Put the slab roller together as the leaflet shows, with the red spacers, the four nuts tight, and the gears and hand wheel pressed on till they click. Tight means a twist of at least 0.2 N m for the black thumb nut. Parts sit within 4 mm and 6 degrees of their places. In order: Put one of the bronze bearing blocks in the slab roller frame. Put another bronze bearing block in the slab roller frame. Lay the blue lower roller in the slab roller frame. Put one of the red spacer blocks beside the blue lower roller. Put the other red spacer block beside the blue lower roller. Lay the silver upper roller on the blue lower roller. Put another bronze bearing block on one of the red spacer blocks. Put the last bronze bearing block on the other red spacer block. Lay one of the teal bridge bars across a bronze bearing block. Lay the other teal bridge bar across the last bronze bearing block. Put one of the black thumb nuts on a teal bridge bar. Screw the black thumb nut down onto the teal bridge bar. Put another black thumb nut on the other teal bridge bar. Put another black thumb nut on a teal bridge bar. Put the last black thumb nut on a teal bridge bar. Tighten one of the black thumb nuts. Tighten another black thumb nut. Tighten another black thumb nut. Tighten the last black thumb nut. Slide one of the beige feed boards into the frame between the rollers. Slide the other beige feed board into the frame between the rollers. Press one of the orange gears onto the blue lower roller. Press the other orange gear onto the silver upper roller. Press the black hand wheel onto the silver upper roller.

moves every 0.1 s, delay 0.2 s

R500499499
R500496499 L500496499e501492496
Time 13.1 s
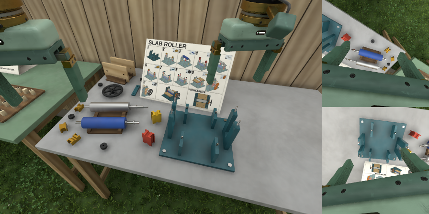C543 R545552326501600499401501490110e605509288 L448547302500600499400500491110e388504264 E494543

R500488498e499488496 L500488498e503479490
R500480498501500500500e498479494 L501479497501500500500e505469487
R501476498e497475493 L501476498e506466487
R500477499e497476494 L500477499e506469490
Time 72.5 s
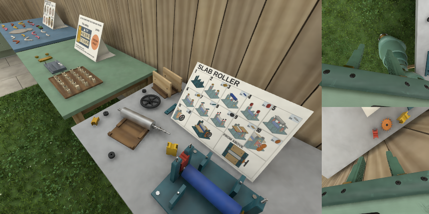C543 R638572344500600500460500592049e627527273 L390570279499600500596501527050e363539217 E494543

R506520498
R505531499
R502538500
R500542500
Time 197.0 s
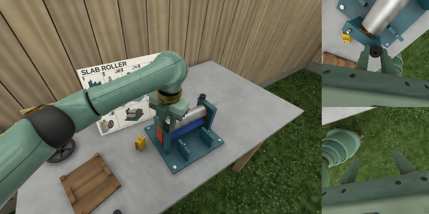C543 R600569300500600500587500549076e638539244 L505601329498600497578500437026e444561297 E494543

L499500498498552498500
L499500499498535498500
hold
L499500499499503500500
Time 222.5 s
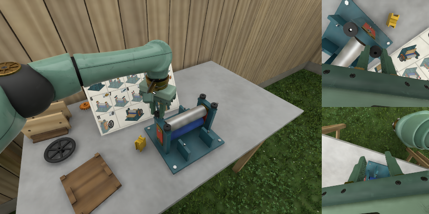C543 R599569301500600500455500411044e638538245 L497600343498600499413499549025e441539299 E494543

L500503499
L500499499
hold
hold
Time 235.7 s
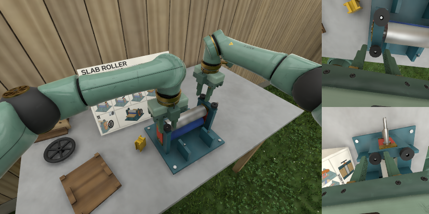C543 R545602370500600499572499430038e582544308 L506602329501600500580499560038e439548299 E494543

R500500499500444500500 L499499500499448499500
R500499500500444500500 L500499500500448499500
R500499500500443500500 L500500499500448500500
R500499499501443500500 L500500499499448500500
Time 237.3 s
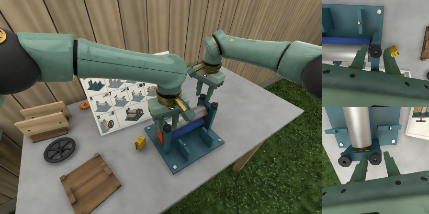C543 R545603370500600500428500569038e581537308 L506602329500600501409500459038e444524297 E494543

R500499499500467500500 L500499499500469500500
R500499499500487500500 L500499499
hold
L500499500500500500500
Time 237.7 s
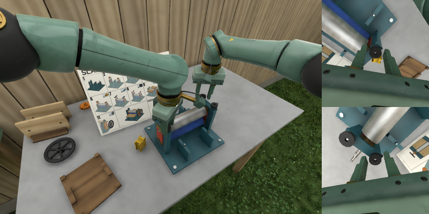C543 R545603370500600500400500505038e581536308 L506602329500600500454500411038e448518295 E494543

hold
hold
hold
hold
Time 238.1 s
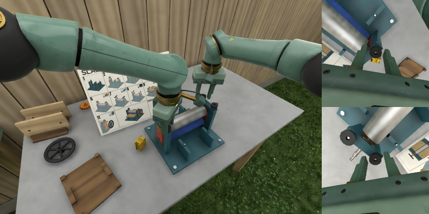C543 R545603370500600499400500505038e581536308 L506602329500600500454500411038e448518295 E494543

R500500499500523500462e502505500 L499500499500522500462
R500500499500545500500 L499500499500543500500
R500500499500556500500 L499500499501552500500
R500500499500557500500 L500500500501553500500
R500500499499557500500 L500500500501553500500
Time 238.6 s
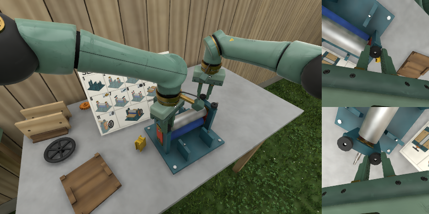C543 R545603370500600500410500544025e581537308 L506602328500600500424500435025e445522297 E494543

R500500499499557500500 L500500500500553500500
R500500499499557500500 L500500500500553500500
R500500499499557500500 L500500500501553500500
R500500499499557501500 L500500500501553500500
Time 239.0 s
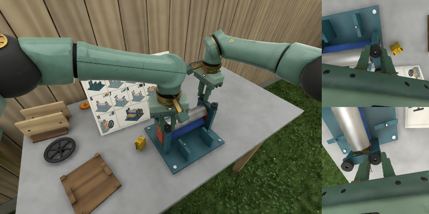C543 R545603370500600500471500596025e581538308 L505602329500600500400500506024e442530298 E494543

R500500499499557501500 L500500500500553500500
R500500498499557501500 L500500500500553500500
R500500498499557501500 L500500500501553500500
R500500498499557501500 L500500500501553500500
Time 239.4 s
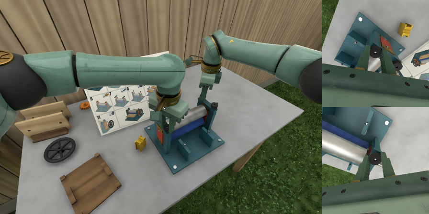C543 R545603370500600500541500591025e582539308 L505602329500600500426500567024e441535299 E494543

R499500498499557501500 L500500500501553500500
R499500498499557502500e501509500 L500500500501553500500
R499500498499557502500 L500500500501553500500
R499500498499557502500 L500500500501553500500
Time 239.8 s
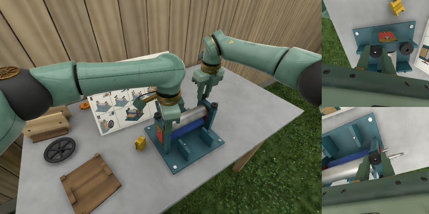C543 R545603370501600500598499522025e582542308 L505602329500600499502501600024e440543299 E494543

R499500498499556501500 L500500500501553500500
R499500499499556501500 L500500500501553500500
R499500499500557501500 L500500500501552500500
R499500499500557501500 L500500500501552500500
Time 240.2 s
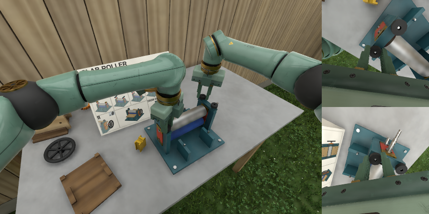C543 R545603370500600499588499453025e582544308 L505602329500600499564501577024e440548299 E494543

R499500499500557501500 L500500500501553499500
R499500499500557501500 L500500499501553499500
R499500499500557501500 L500500499501553499500
R499501499500556501500 L500500499501553499500
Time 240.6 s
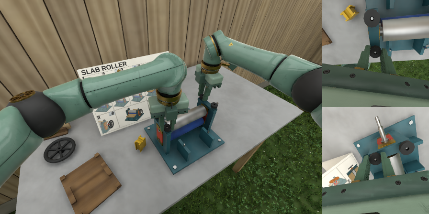C543 R545603370500600499515499401025e582547308 L505602329499600499600501502024e441555298 E494543

R499501499500556501500e500512499 L500500499501553499500
R499501499500557501500 L500500499501553499500
R499501499499557501500 L500500499500553499500
R499501499499557501500 L500500499500553499500
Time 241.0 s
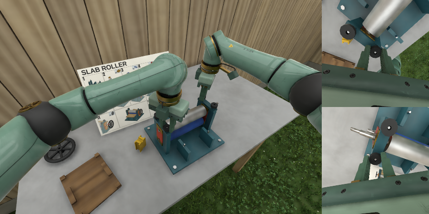C543 R545603370500600500447500415025e582549308 L505602329499600500580500440024e442559297 E494543

R499501499499553501500 L500500499500550499500
R499501499499534501500 L500500499500532500500
R499501499500513501500 L500500499500512500500
hold
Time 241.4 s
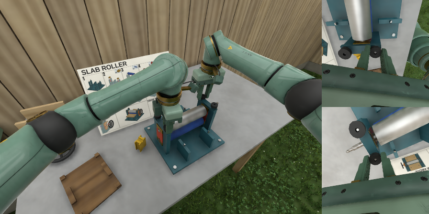C543 R545603370500600500402500479025e581552308 L506602329500600500517500401024e444564296 E494543

hold
R500499500500500500500
hold
hold
hold
R500499499500500500500
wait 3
R500500499500500500512 L499500499500500500513
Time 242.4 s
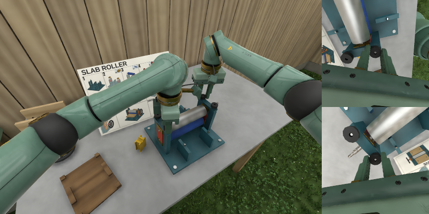C543 R545603370500600500400500491025e581553308 L506602329500600500507500400024e445565296 E494543

R500500499500498500500 L500500499500498500500
R500500499500492501500 L500500500500493500500
R499500499500474500500 L500499500500476500500
R500500500500455500500 L500499500500459500500
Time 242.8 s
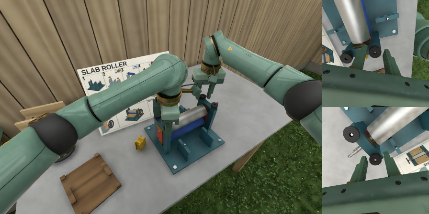C543 R545603370500600500401500487037e581553308 L506602329500600500511500401037e444564296 E494543

R500499500500445500500 L500499499500450500500
R500499499500444500500 L499500499500448500500
R500499499500444499500 L500499499500447499500
R500499500500443499500 L500499500500447499500
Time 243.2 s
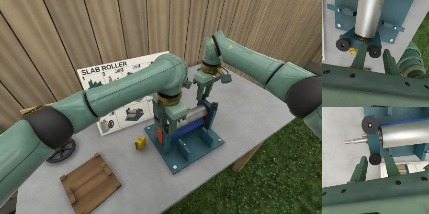C543 R545603370500600499427499432037e581551308 L506602329499600500562500422037e443561297 E494543

R500499500500443499500 L499499500500447500500
R500499499500444500500 L499499499500447500500
R500499499500444500500 L500499499500448500500e498489502
R500499500500443500500 L501499499500448500500
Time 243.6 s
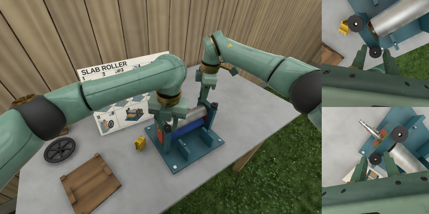C543 R545603370501600499499499400037e581547308 L506602329500600500599500487037e441555298 E494543

R500499500500443499500 L501500499500447500500
R500499500500444500500 L500499500500447500500
R500499499500444500500 L499499499500448499500
R500499499500443500500 L500499499500448499500
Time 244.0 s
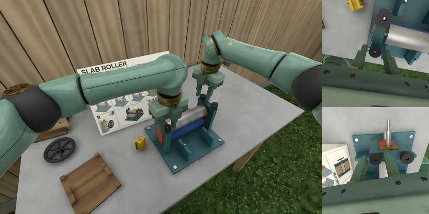C543 R545603370501600499579499438037e581544308 L506602329499600500575500566037e440547299 E494543

R500499499501443500500 L500499499499448499500
R500499500501444500500 L500499500499447500500
R501499500500444499500 L500500499500447500500
R500499500500443499500 L500500499500447500500
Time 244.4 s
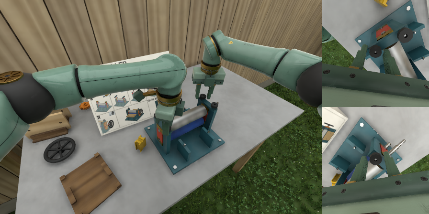C543 R545603370501600500599499515037e582541308 L506602329500600500509500600037e440541299 E494543

R499499499500443500500 L499499499500448499500
R500499499500443500500 L500499500500448499500
R500499499500444500500 L500499499500448500500
R500499500500444500500 L500499499499447500500
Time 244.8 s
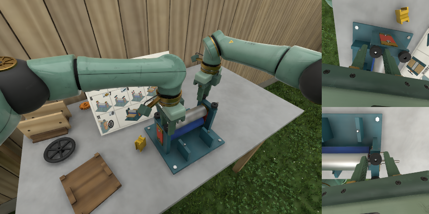C543 R545603370501600501556499583037e582539308 L506602329500600500438500578037e441535299 E494543

R500499500500443499500 L499499500499447499500
R500499499500443499500 L500499500500448499500
R499499499500444500500 L500500499500448500500
R500499499500444500500 L500499499500448500500
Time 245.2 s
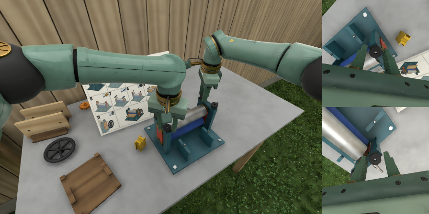C543 R545603370501600501488499599037e582538308 L505602329500600500403500523037e442530298 E494543

R500499499500443500500 L500499499500447499500
R500499499500443499500 L500499499500447499500
R500499500500443499500 L500500499500448500500e512482495
R500499500500447500500 L500499500500451500500
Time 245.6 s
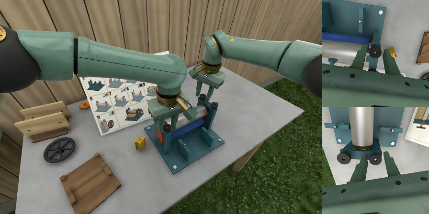C543 R545602370500600500414500551037e582536308 L506602328500600500419500442037e445522297 E494543

R500499499500466500500 L500499500500468500500
hold
hold
hold
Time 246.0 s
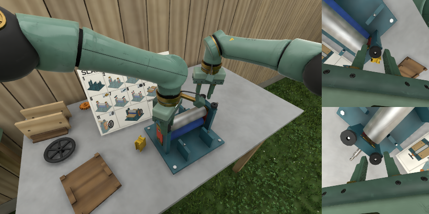C543 R545603370500600500400500503037e581535308 L505602329500600500454500411037e448518295 E494543

R500499500500523500463 L500499499500522500463
R500500500500545500500 L500499499500543500500
R499500499499556500500e501508500 L499500499500552500500
R500500499499557501500 L500500499500553500500
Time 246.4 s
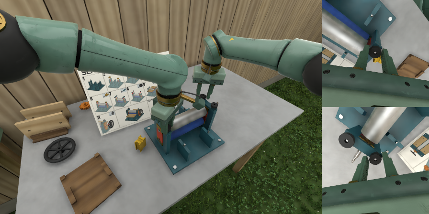C543 R545603370500600500403500524026e581535308 L505602329500600500437500422026e448519296 E494543

R500500499500557501500 L500500499500553500500
R500500499500557500500 L500500499500553500500
R499500499500557501500 L500500499500553500500e495515503
R499500499500557501500 L500500499500553500500
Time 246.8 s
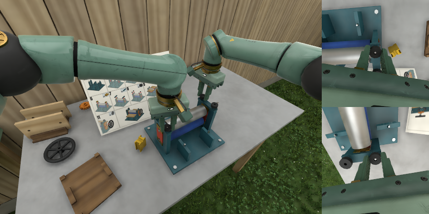C543 R545602370500600500460500592025e582538308 L505602328500600500400500496025e443528298 E494543

R499500499500557501500 L500500499500553500500
R499500499500557501500 L500500499500553500500
R499500499500557501500 L500500499500553501500
R499500499500557501500 L500500499500553501500
